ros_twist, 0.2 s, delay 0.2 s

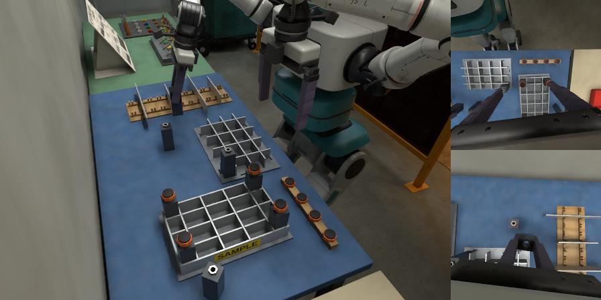R 492 -150 170, 26 -6 -96, -25 -97 0, 35. L 373 235 299, 0 0 -100, 0 100 0, 128. Base. Camera 777 705 687, -37 -67 -64, -87 48 0

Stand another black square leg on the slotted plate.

right_twist: {linear: {x: -0.134, y: 0.017, z: -0.153}, angular: {x: 0.00, y: -0.01, z: 0.18}}
right_gripper: {position: 0.000}
left_twist: {linear: {x: 0.000, y: 0.000, z: 0.000}, angular: {x: 0.00, y: 0.00, z: 0.00}}
left_gripper: {position: 0.128}
cmd_vel: {linear: {x: 0.000, y: 0.000}, angular: {z: 0.00}}
